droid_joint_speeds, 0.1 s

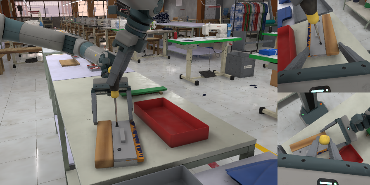R joints 115 44 -121 94 -45 79 79, 555 -234 188, -34 31 -89, 67 74 0, 32. L joints 73 14 -91 89 -77 42 -41, 551 -203 36, -15 -75 -64, -98 20 -1, 112. Torso joints 706. Base. Camera 384 -969 389, 31 90 -31, 94 -33 -2

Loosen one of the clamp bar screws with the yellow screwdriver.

[0.27, -0.07, -0.14, 0.45, -0.55, -0.28, 0.51, 1.00, 0.00, 0.00, 0.00, 0.00, 0.00, 0.00, 0.00, 0.17, 0.000, 0.000, 0.000, 0.00]
